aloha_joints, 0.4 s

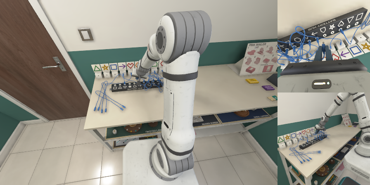R joints -8 21 119 22 9 -3, 617 95 142, 52 13 -84, 11 97 22, 10. Torso joints 519. Base. Camera 0 143 687, 64 -6 -76, -9 -100 0
[-0.147, 0.366, 2.074, 0.383, 0.149, -0.048, 0.09, 0.519, 0.000, 0.000, 0.000]

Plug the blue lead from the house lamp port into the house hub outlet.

[-0.257, 0.544, 2.122, 0.423, -0.404, -0.231, 0.00, 0.519, 0.000, 0.000, 0.000]
